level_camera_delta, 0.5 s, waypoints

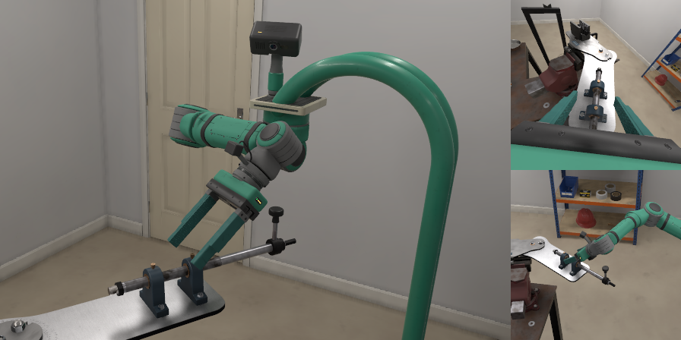R -107 444 841, -61 67 -42, -56 0 83, 89. Camera 1694, 2 31 95, 100 -5 0

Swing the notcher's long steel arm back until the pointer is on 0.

R497540500500500500487
